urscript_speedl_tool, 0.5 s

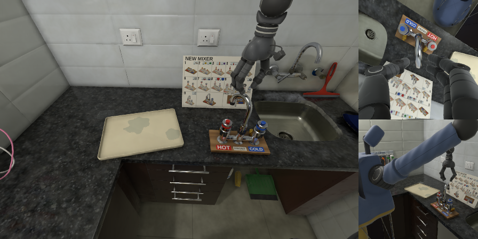R 263 322 519, 1 100 -1, -93 0 -37, 42, tips 0 -33 176, 15 32 178, -15 32 178. Base. Head -6 44. Camera 619, 0 70 72, 100 1 0

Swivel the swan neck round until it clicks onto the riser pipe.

speedl(in_tool([-0.013, 0.003, 0.063, 0.02, 0.12, -0.03]), a=5)
rq_move(184)
set_thumb([0.000, 0.000, 0.000])
set_index([0.000, 0.000, 0.000])
set_middle([0.000, 0.000, 0.000])
set_base([0.000, 0.000, -0.002])
set_head([0.00, 0.00])
